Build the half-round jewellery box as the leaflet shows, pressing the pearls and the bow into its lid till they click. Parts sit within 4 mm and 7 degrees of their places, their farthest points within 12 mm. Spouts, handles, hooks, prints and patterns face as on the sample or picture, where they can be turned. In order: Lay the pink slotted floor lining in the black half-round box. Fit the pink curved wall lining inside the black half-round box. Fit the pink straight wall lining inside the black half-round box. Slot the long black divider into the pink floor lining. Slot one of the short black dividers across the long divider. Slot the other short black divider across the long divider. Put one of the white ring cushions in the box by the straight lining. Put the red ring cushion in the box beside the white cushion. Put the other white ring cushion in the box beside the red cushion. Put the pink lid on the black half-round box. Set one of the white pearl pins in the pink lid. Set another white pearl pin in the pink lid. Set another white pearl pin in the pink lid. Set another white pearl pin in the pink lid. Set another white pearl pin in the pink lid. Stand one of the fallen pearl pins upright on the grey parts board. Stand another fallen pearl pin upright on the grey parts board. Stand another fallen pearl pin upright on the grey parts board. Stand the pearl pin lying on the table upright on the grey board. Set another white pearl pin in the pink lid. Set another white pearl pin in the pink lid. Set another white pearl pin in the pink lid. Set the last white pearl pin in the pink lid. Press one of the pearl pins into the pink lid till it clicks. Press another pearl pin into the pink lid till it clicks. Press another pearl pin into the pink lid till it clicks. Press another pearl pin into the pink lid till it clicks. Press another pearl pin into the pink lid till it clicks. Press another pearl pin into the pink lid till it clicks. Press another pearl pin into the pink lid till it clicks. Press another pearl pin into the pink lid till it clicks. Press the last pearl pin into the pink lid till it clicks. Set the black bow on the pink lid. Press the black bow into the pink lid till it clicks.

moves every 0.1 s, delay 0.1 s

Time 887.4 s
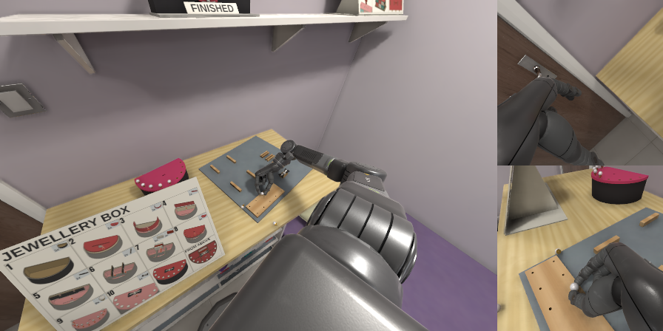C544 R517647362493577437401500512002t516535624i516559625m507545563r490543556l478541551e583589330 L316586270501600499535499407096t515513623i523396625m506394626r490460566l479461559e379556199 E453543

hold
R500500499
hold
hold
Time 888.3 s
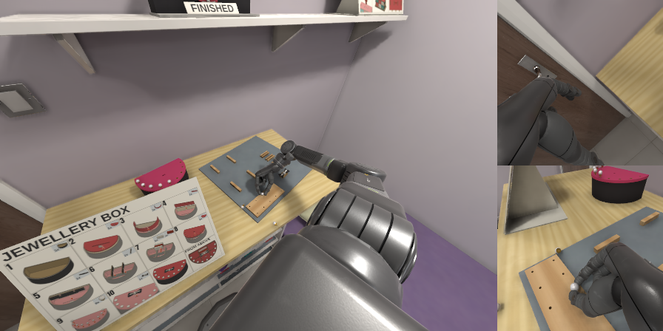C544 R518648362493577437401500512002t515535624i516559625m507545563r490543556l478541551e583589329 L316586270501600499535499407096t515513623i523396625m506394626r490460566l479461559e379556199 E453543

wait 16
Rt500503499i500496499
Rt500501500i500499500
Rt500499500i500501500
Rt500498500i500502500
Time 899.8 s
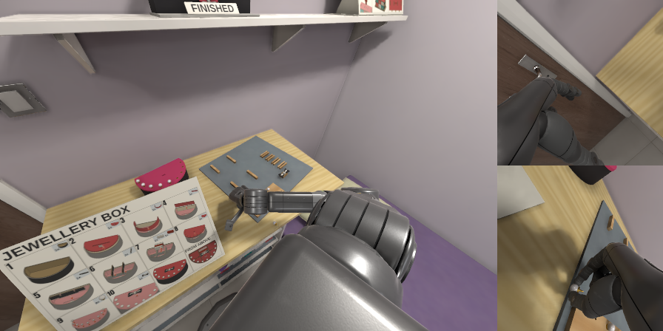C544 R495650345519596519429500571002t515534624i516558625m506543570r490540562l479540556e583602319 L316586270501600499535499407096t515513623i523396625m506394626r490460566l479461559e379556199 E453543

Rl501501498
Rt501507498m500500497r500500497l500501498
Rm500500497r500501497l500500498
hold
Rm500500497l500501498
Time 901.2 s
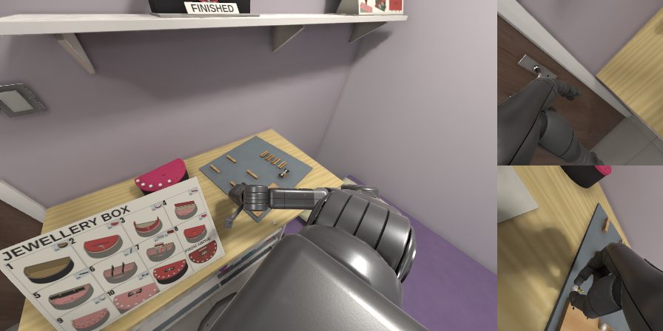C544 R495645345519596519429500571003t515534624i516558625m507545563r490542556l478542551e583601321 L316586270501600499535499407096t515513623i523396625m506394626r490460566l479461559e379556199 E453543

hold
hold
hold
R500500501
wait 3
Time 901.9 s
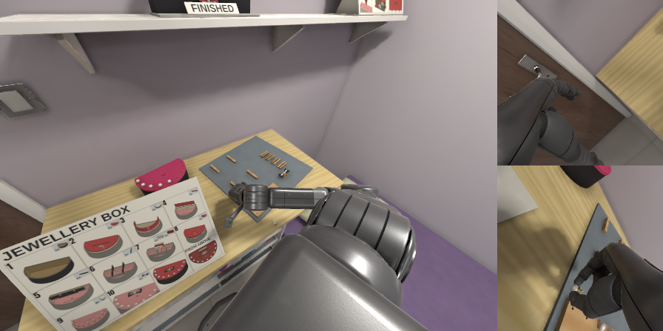C544 R495645345519596519429500571003t515534624i516558625m507545563r490542556l478542551e583601321 L316586270501600499535499407096t515513623i523396625m506394626r490460566l479461559e379556199 E453543

hold
Re499504496
Re498514486
Re497523477
Re495526472
Re492526470
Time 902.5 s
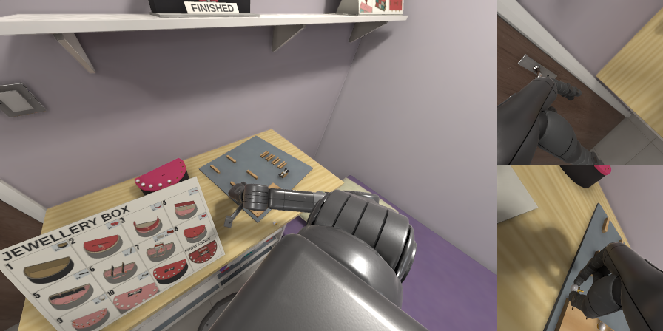C544 R495645345519596519429500571003t515534624i516558625m507545563r490542556l478542551e582605316 L316586270501600499535499407096t515513623i523396625m506394626r490460566l479461559e379556199 E453543

Re492521474
hold
hold
hold
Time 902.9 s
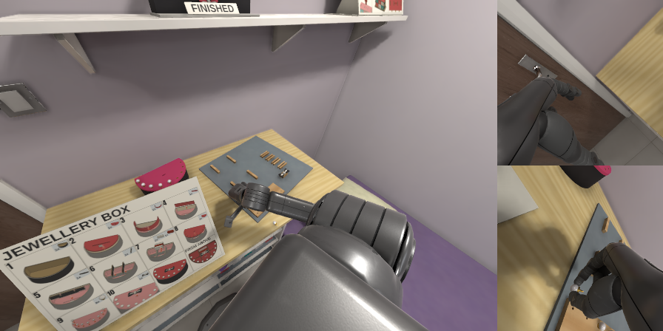C544 R495645345519596519429500571003t515534624i516558625m507545563r490542556l478542551e580613306 L316586270501600499535499407096t515513623i523396625m506394626r490460566l479461559e379556199 E453543

hold
R501496500499499501500
R503494500497497502500
R506496501494494504500
R508499502490491506500
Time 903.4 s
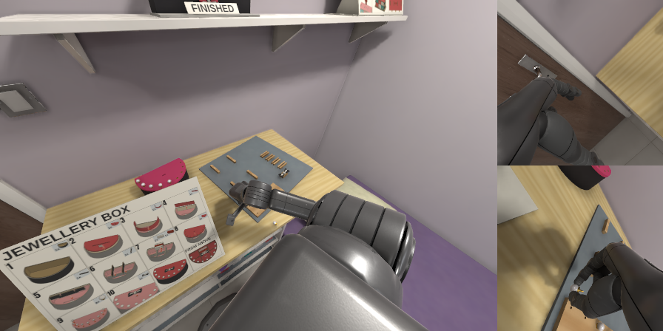C544 R496644345517597517427501569003t515534624i516558625m507546563r490542556l478542551e581612307 L316586270501600499535499407096t515513623i523396625m506394626r490460566l479461559e379556199 E453543

R509500503488490507500
R510500503486489507500
R510500503485488506500e519473509
R510500503485488506500
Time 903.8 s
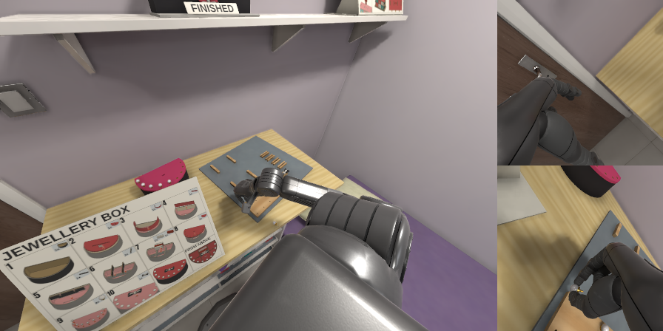C544 R499645346507600501418505557003t515534624i516558625m507546563r490542556l478542551e590602309 L316586270501600499535499407096t515513623i523396625m506394626r490460566l479461559e379556199 E453543

R509501503485488506500
R509501503485488505500
R509501503485488505500
R509501503485488506500
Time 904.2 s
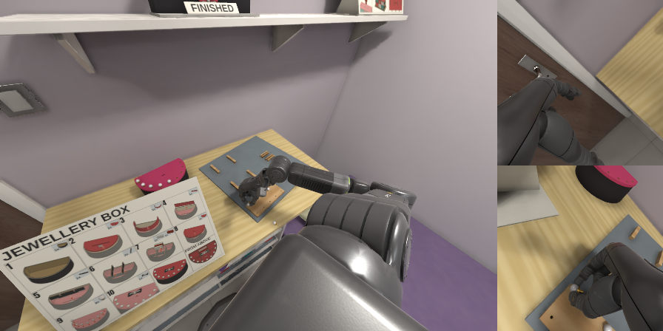C544 R502645347502598481409509540003t515534624i516558625m507546563r490542556l478542551e595592314 L316586270501600499535499407096t515513623i523396625m506394626r490460566l479461559e379556199 E453543

R509501502486488507500
R508501502486488508500
R508501502486488507500
R508501502486488506500
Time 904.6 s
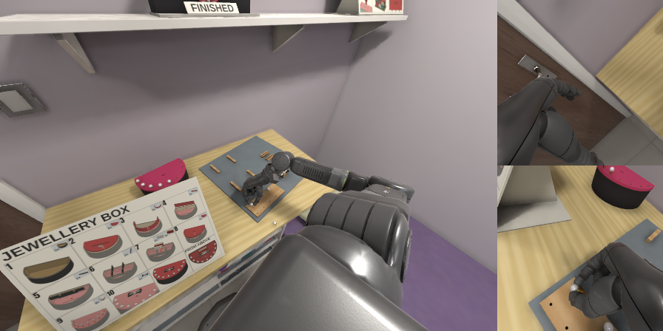C544 R506646347497592462403506523003t515534624i516558625m507545563r490542556l478542551e594590317 L316586270501600499535499407096t515513623i523396625m506394626r490460566l479461559e379556199 E453543

R508501502485488506500
R508501502485489505500
R507501502487490504500
R505501501490492503500
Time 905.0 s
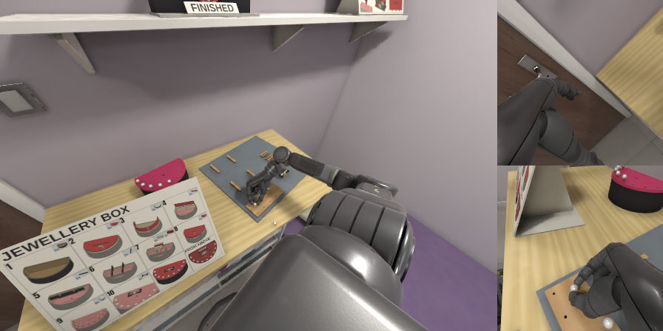C544 R509646348498583444400502506003t515534624i516558625m507545563r490542556l478542551e588593321 L316586270501600499536499407096t515513623i523396625m506394626r490460566l479461559e379556199 E453543

R503503500494495501500
R502505499497498500500
R501504499
hold
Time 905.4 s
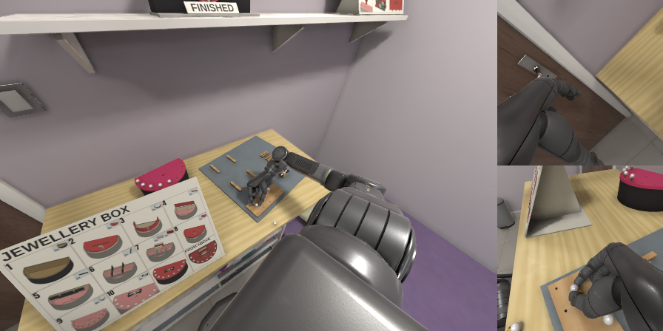C544 R510648348500577437400500500003t515534624i516558625m507545563r490542556l478542551e584596324 L316586270501600499535499407096t515513623i523396625m506394626r490460566l479461559e379556199 E453543

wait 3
Rt501506498i501495498
Rt500502499i500498499
Rt500499500i500501500
Rt500499500
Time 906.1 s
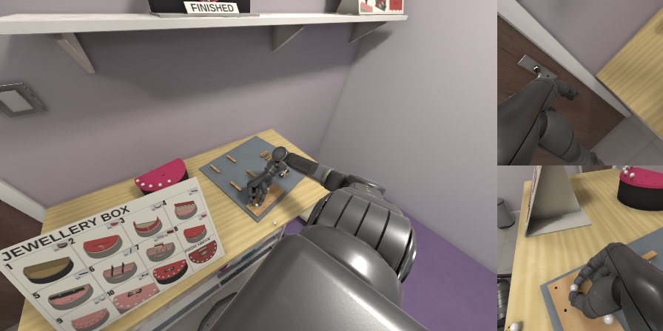C544 R510648348500578437400500500003t515534624i516559625m507545563r490542556l478542551e583596324 L316586270501600499536499407096t515513623i523396625m506394626r490460566l479461559e379556199 E453543

Rt500498500i500502500
Rt500498500
hold
hold
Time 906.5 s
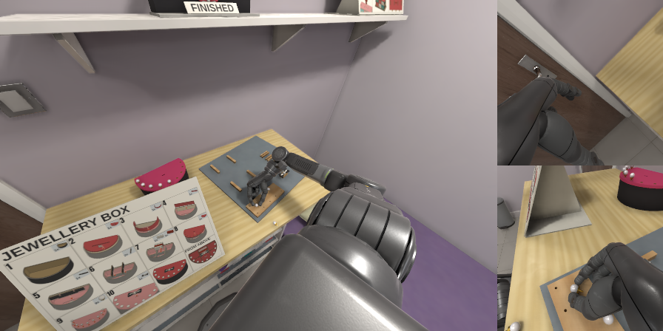C544 R510648348500578437400500500006t515532624i516561625m507545563r490542556l478542551e583596324 L316586270501600499535499407096t515513623i523396625m506394626r490460566l479461559e379556199 E453543

hold
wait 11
R500500499501499500500
R500499499504500500500
R500498498508501500500
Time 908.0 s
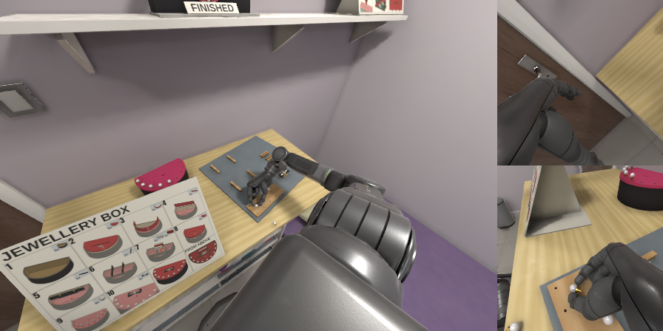C544 R510648348500578437400500499007t516531624i516561625m507545563r490542556l478542551e583596324 L316586270501600499535499407096t515513623i523396625m506394626r490460566l479461559e379556199 E453543

R500497497513501499500
R500496496517501499500
R500496495520502499500
R500497495521502499500i500502500m500499505r500500503l501498502
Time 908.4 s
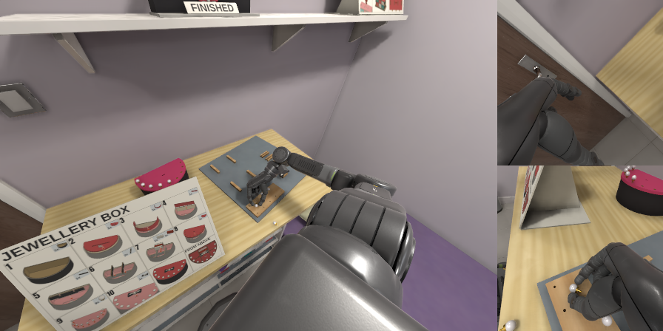C544 R510648347501587451400501501007t515531624i516561625m507545563r490542556l478542551e589593321 L316586270501600499535499407096t515513623i523396625m506394626r490460566l479461559e379556199 E453543

R500497495521502498500t500499501m500498507r500499504l500499503
R500497495520502498500i499502501m500499504r500498507l501498506
R500497495520501498500m500498504r500500504l500499504
R500498495520501498500m500499504r500500504
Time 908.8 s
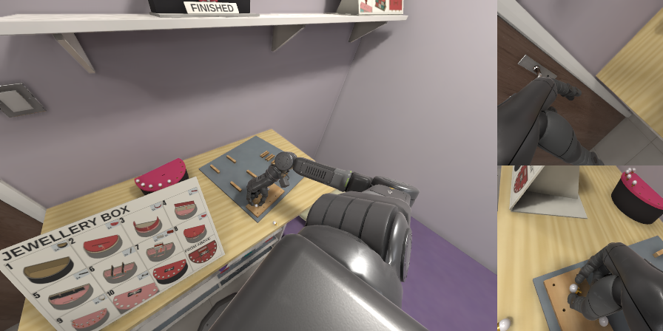C544 R510647347502598478400503504008t515530624i516563625m507544568r490541560l478540554e596589315 L316586270501600499535499407096t515513623i523396625m506394626r490460566l479461559e379556199 E453543

R500498495520502498500m500499504r500500502l500500502
R500499495520502498500r500500502
R500499496521502499500m499501502r500500502
R500500496521501499500l500500501
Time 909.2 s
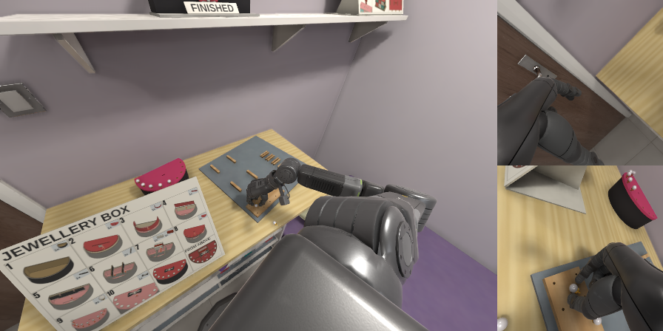C544 R510647346504600506400504507008t515530625i515564626m507542572r490541564l478540558e600589308 L316586270501600499535499407096t515513623i523396625m506394626r490460566l479461559e379556199 E453543

R500501496521501498500r500499501
R499502496520502498500m500501501
R499502496520502498500l501500501
R500501496521502498500m500500501
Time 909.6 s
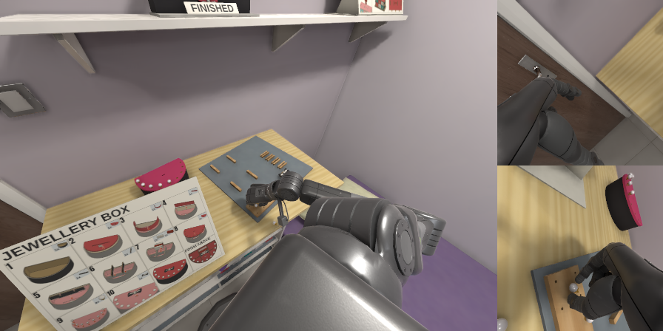C544 R510647346506594535401503510008t515530625i515564626m506543573r490540566l478540559e601596296 L316586270501600499535499407096t515513623i523396625m506394626r490460566l479461559e379556199 E453543

R500501496521501498500
R500501497519501498500
R500501498515501498500
R500501499511501499500
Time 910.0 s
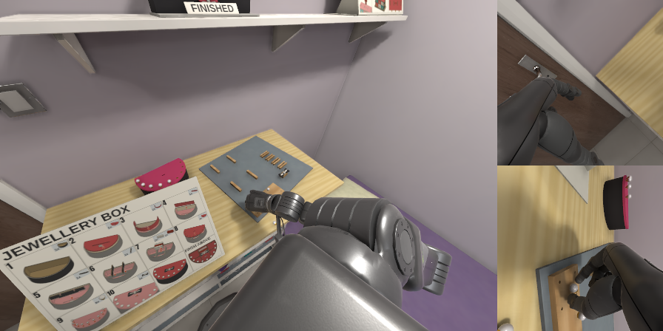C544 R510647345509580559401502513008t515530625i515563626m506543574r490540566l479539559e598605280 L316586270501600499535499407096t515513623i523396625m506394626r490460566l479461559e379556199 E453543

R500501500506501499500
R500501500503500499500
hold
hold
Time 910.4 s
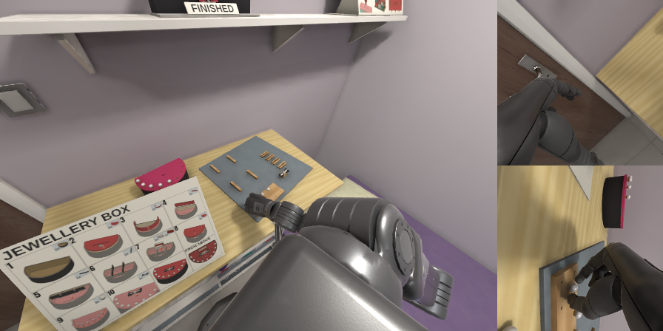C544 R510647345511573568401502514008t515530625i515563626m506543574r490540566l479539559e596608272 L316586270501600499535499407096t515513623i523396625m506394626r490460566l479461559e379556199 E453543

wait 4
R500500500
R500501499
hold
hold
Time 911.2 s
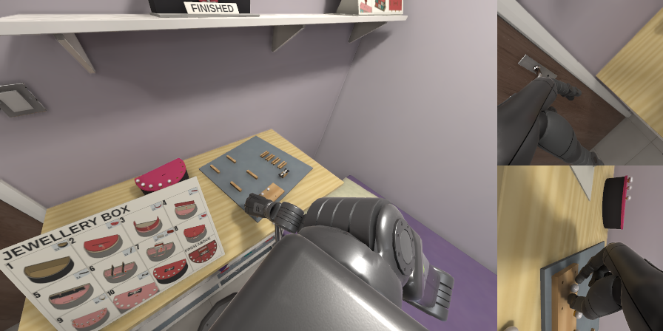C544 R510648345511573568401502514008t515530625i515563626m506543574r490540566l479539559e596608272 L316586270501600499536499407096t515513623i523396625m506394626r490460566l479461559e379556199 E453543

R500500499
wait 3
Rt500503500i501497500
Rt500504499i501496499
Rt500508498i501492498m500500498r500500498l500500498
